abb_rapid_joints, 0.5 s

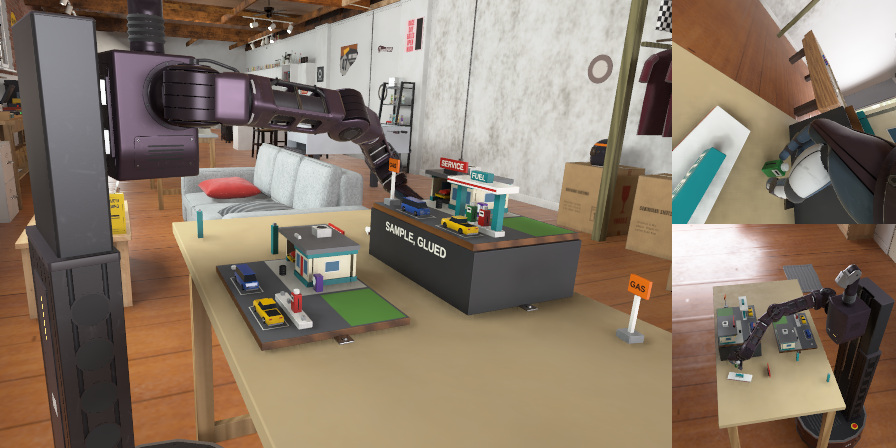R joints 88 9 -126 49 74 -76 92, 631 -173 877, -19 -18 -97, 67 -74 0, 15, tips 12 20 104, 13 58 105, 5 37 62, -8 34 56, -18 33 50. Torso joints 678. Base. Camera -262 -964 1187, 61 75 -25, 78 -62 3
MoveAbsJ [88.2,9.1,-125.9,48.6,74.0,-75.6,92.0], vmax, fine, tool0;
g_MoveTo 14.7;
Set_thumb [12.4,20.3,104.3];
Set_index [12.7,58.4,105.2];
Set_middle [5.3,36.7,62.3];
Set_ring [-8.1,33.6,55.8];
Set_little [-17.9,32.9,50.4];
Set_torso [678.2];
Set_base [0.0,0.0,0.0];

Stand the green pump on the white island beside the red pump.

MoveAbsJ [88.2,9.2,-125.9,48.8,73.9,-75.6,92.1], vmax, fine, tool0;
g_MoveTo 6.3;
Set_thumb [12.5,26.4,104.3];
Set_index [12.7,51.8,105.2];
Set_middle [5.3,36.6,62.3];
Set_little [-17.8,32.9,50.5];
Set_base [0.1,0.1,0.0];
